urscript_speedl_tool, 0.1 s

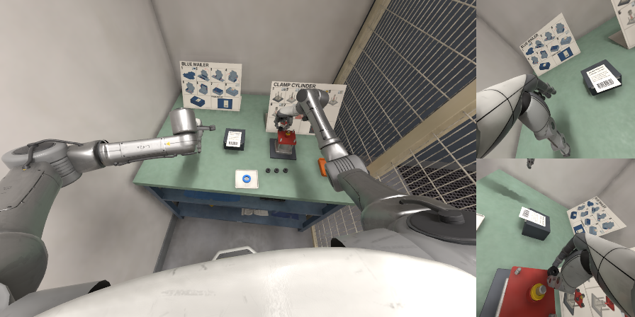R 235 612 640, 0 100 0, -86 0 52, 10, tips 16 33 134, 17 69 135, 7 48 68, -12 47 60. L -173 546 493, 0 100 0, 16 0 -99, 104, tips 9 10 133, 25 -112 135, 6 -113 135, -11 -113 131. Base. Camera 755, 0 82 58, 100 0 0

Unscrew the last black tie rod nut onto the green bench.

speedl(in_tool([-0.004, -0.005, -0.022, 0.00, 0.00, 0.00]), a=5) # right
rq_move(255) # right
set_thumb([0.000, 0.000, 0.000]) # right
set_index([0.000, 0.011, 0.005]) # right
set_middle([0.000, 0.000, 0.000]) # right
set_ring([0.000, 0.000, 0.000]) # right
speedl(in_tool([0.000, 0.000, 0.000, 0.00, 0.00, 0.00]), a=5) # left
rq_move(0) # left
set_thumb([0.000, 0.000, 0.000]) # left
set_index([0.000, 0.000, 0.000]) # left
set_middle([0.000, 0.000, 0.000]) # left
set_ring([0.000, 0.000, 0.000]) # left
set_base([0.000, 0.000, 0.00])
